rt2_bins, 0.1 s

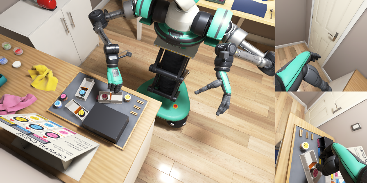R 522 -175 104, 26 -20 -94, 60 80 0, 8, tips 15 30 124, 16 64 126, 6 43 74, -10 40 66, -21 39 60. L 499 280 294, 66 -37 -65, -36 -92 17, 96, tips 15 12 123, 21 -106 124, 4 -106 125, -13 -107 122, -28 -104 102. Base. Camera 960 190 976, -47 -24 -85, -45 89 0

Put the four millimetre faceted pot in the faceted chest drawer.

0 127 132 128 132 131 114 218 128 128 128 127 130 128 128 128 128 128 128 128 128 128 128 128 128 128 128 128 128 0 128 128 128 128 128 128 128 128 128 128 128 128 128 128 128 128 128 128
